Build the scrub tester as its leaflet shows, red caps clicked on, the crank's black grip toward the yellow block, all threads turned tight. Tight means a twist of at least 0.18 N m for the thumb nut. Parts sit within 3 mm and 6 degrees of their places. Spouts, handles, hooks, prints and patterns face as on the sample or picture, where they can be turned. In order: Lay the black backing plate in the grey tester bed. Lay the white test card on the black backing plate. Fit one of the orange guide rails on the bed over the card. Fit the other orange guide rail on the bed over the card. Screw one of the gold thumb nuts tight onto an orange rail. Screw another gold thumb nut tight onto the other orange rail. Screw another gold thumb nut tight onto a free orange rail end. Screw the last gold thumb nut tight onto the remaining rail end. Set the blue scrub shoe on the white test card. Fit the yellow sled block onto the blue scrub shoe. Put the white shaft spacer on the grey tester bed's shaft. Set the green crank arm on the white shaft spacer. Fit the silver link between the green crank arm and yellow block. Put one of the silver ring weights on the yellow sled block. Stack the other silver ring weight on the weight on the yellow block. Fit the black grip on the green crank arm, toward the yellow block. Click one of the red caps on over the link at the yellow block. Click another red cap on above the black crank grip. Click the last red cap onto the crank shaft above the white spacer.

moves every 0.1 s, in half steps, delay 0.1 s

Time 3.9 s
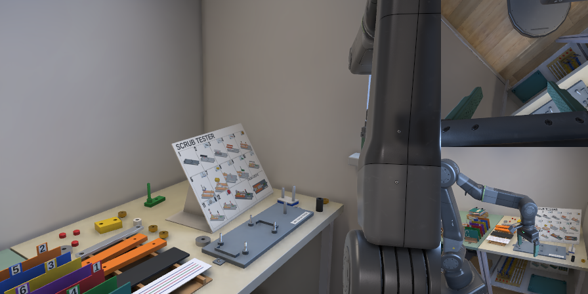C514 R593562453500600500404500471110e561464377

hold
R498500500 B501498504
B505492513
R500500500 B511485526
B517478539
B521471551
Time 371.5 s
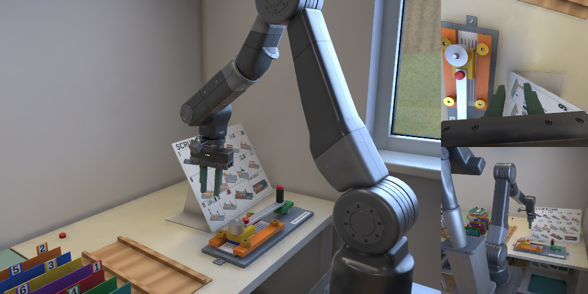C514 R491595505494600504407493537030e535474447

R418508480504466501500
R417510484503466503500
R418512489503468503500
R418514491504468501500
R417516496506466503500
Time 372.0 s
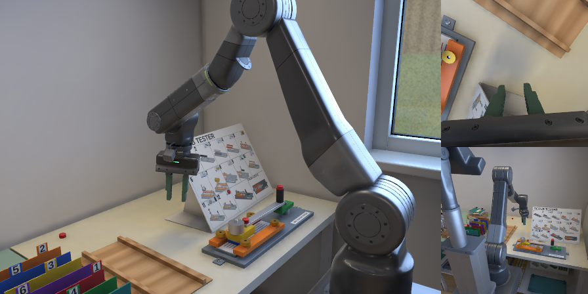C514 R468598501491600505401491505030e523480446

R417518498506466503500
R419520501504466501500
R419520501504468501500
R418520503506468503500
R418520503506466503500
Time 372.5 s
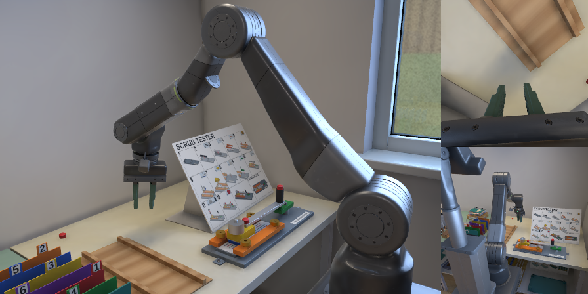C514 R444604501489599506404491473030e509490448

R418520503507466501500
R418520503507468501500
R419520501507468501500
R419518501507466501500
R419518504507466501500
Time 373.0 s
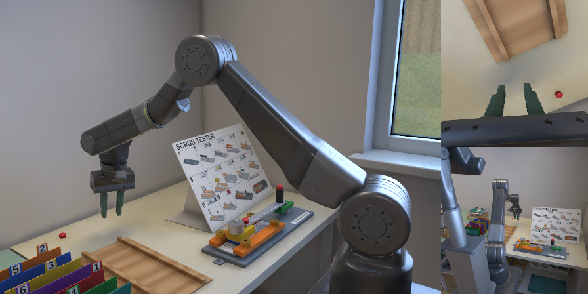C514 R421610502486599508417493444030e495503449

R418520503506468500500
R419520501506468500500
R419520501507466501500
R422518501507468501500
R428518501507472501500
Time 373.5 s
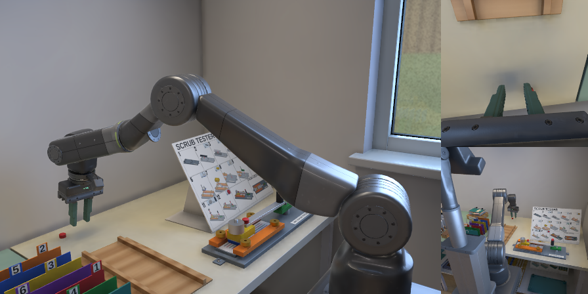C514 R399615502484598509439497421030e482522450

R441514503506476503500
R458510503504482501500
R479504501501490501500
hold
hold
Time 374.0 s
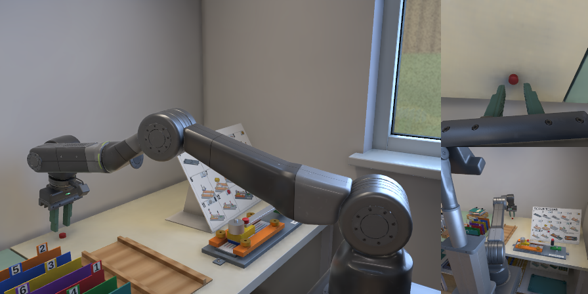C514 R386619503482598509454500411030e475541451

hold
R501498499
hold
R503506500
R503520500
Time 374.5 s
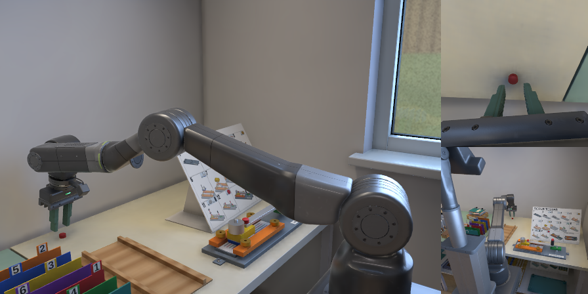C514 R386619503481598509453500412030e475540450

R503530500
R503526500
R503516500
hold
hold
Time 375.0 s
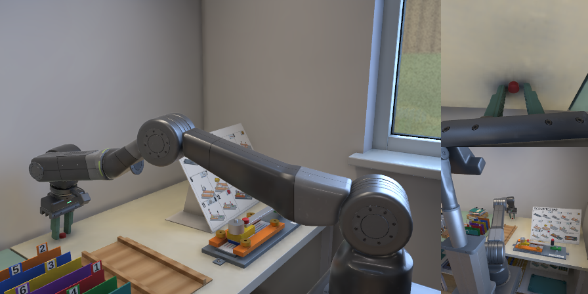C514 R386625503481598509453500412030e474543451

R503498500500500500470
hold
hold
hold
hold
hold
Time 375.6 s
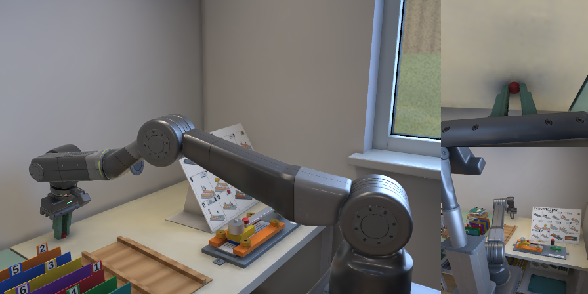C514 R386625503482598509453500412017e474544451

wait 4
R506496500
hold
hold
hold
R513488499
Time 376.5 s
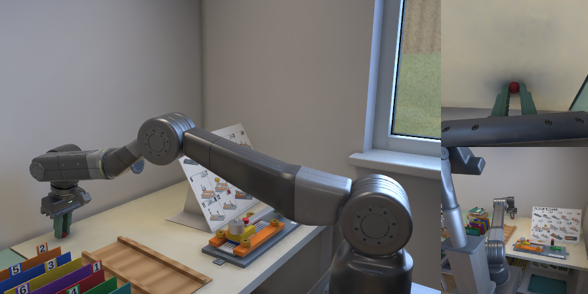C514 R387625503482598509453500412016e474543451

R527476499
R554470497500496500500
R579472494501490499500
R596468494501488499500
R603468493499486499500
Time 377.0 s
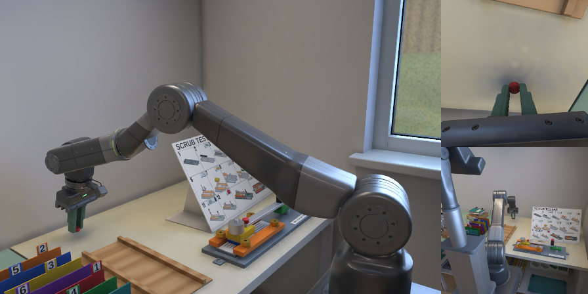C514 R400619502481598509458501409016e480526450

R606468493499486499500
R605470492500486497500
R603468493500486497500
R603468493499486499500
R605468495499486499500
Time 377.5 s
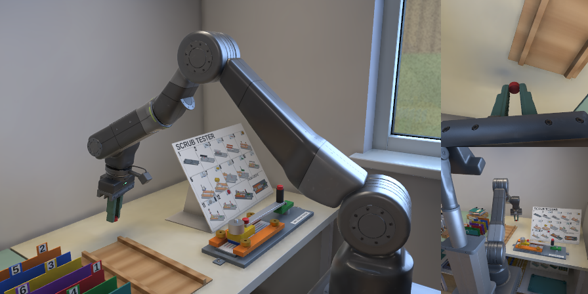C514 R428611500481598507470501405016e497501450

R603470493500484497500
R603470496500484497500
R602470497499486499500
R603468502499486499500
R605468503499486499500
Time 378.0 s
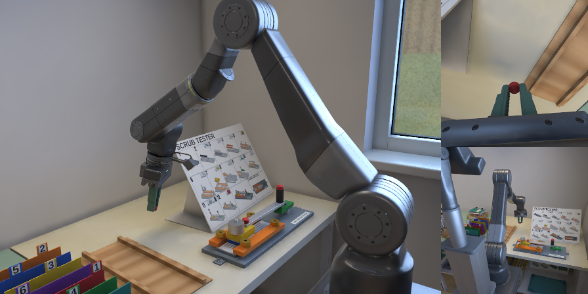C514 R456603499481598503484500401016e515485448

R603470507499486499500
R600470513501486499500
R599470523501486499500
R599470528500486500500
R596468534499486499500
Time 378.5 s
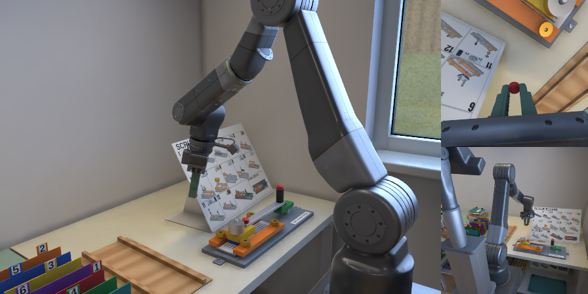C514 R484594504481598501498500400016e533475447

R595464538499486499500
R593464540500486500500
R590462540501486499500
R589460541501486499500
R589460541500486500500
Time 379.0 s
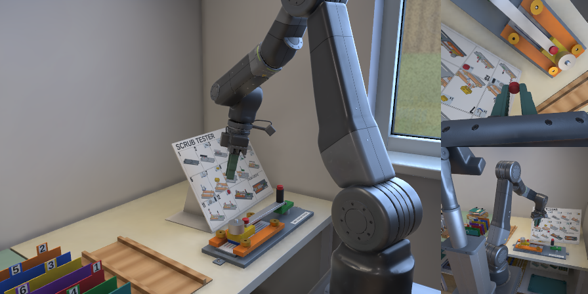C514 R509585514481598498511500401016e547471447

R589460541500486500500
R589462541500484500500
R590474543500484500500
R592490541500486500500
R586520538500486500500
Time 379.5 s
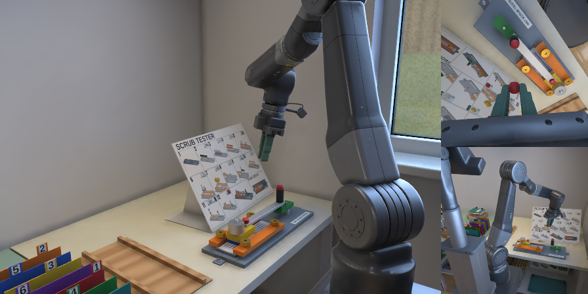C514 R534576526480598495526500403016e557470450

R575550535500486500500
R554576526501486499500
R535592516501488499500
R518596507500492500500
R508590500500496500500
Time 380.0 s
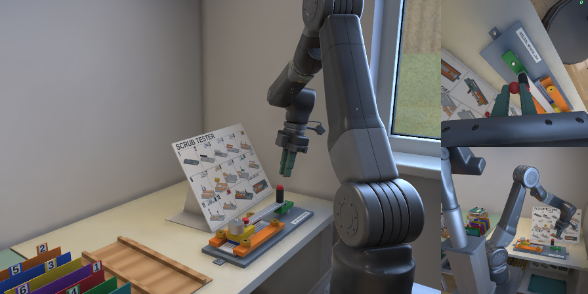C514 R550594534481598492537499407016e560476465

R503572497
R500550497
R500526497
hold
hold
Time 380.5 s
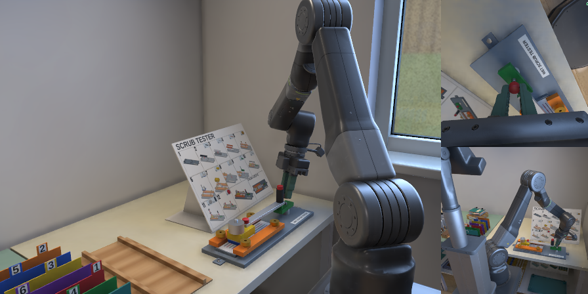C514 R550609534481598492538500408016e559483476

R500498497
hold
hold
hold
R497498497
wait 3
R500510497
R500520497
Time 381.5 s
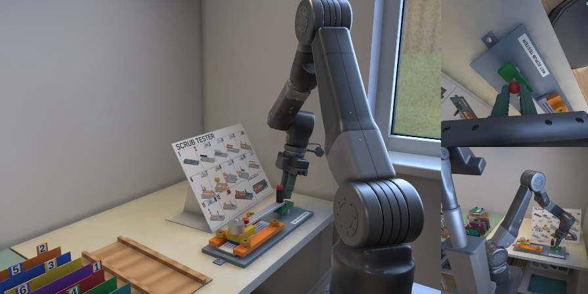C514 R550609534481598492538500408016e558483476

R500518497
R500510497
R500508497
R499508499
R500510497
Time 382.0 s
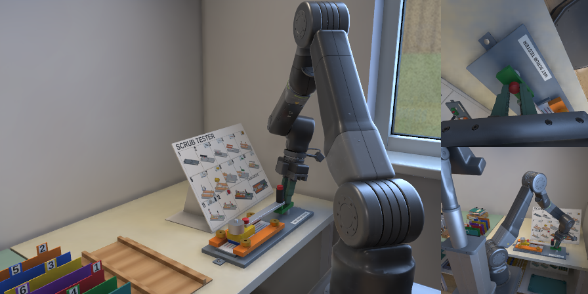C514 R550613534481598492538500408016e558485478

R500510497
R500514497
R500518497
R500524497
R499528496
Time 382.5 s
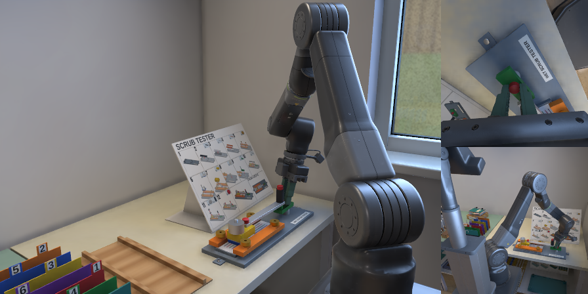C514 R550614534481598492538500408016e558485479

hold
hold
R499526496
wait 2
R500520497
R500514497
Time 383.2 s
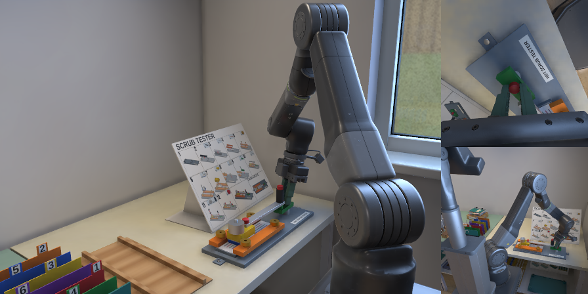C514 R550614534481598492538500408016e558486479

R500508497
R501502496
R501500496
R503496497
hold
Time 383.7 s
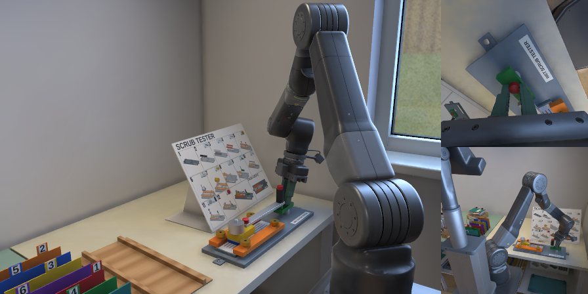C514 R550614534481598492538500408016e558486479

R503496497501500499500
hold
hold
R503496497500500500510
R503496497500500500507
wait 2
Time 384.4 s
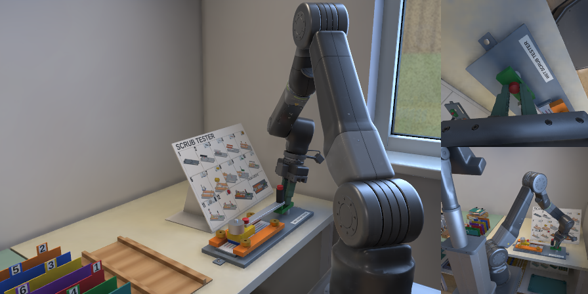C514 R550614534481598492538500408019e558485479

hold
R499498499
hold
hold
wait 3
R500476497
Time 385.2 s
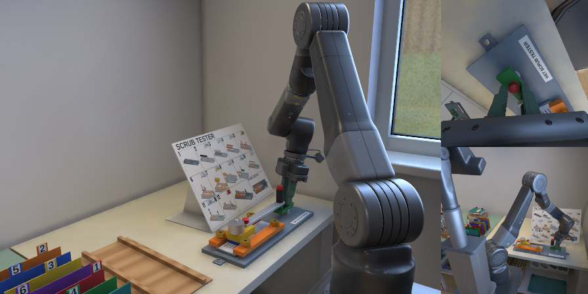C514 R550614534481598492538500408023e558485478

R500450497
R500426497
R501410499501500499500
R508400494503500492500
R518398487506500486540
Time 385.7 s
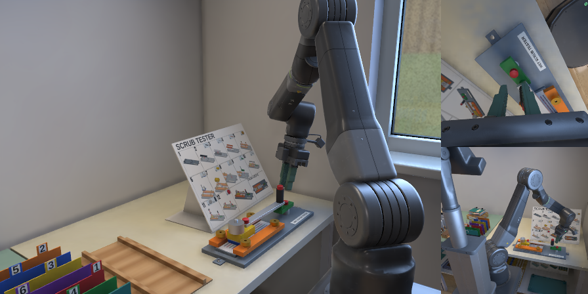C514 R550599534481598493538500408023e560479469

R527402482507498482540
R535412476509498480540
R534432477506500483540
R527450482504500487540
R516474490503500494540
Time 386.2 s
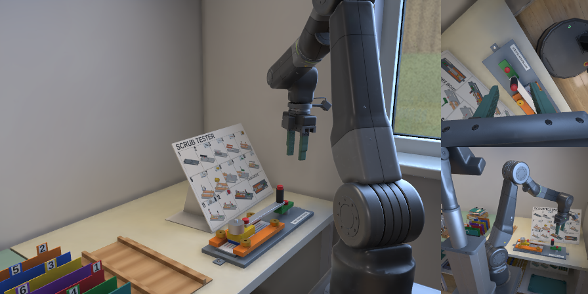C514 R557575529497600499539500408063e563469450

R506492494500500497533
hold
hold
hold
hold
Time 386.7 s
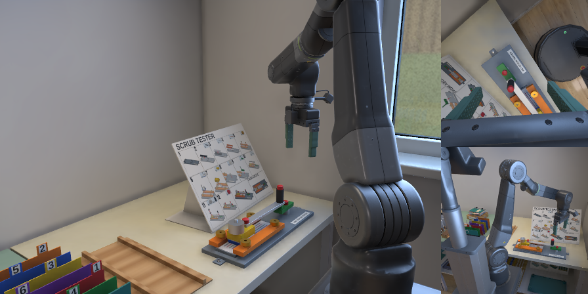C514 R559571528500600500539500408110e563468448

hold
hold
hold
hold
hold
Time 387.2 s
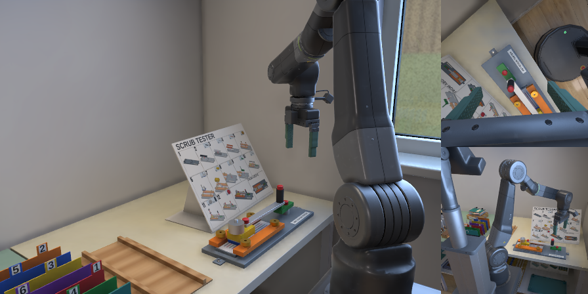C514 R559571528500600500539500408110e563468448

hold
hold
hold
hold
hold
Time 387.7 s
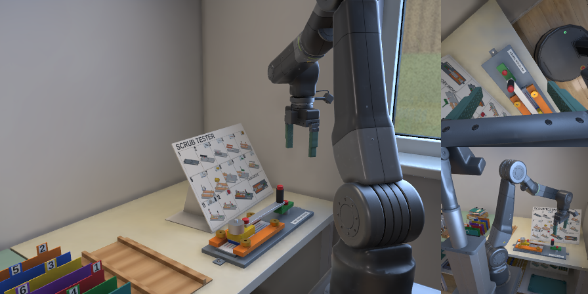C514 R559571528500600500539500408110e563468448

done
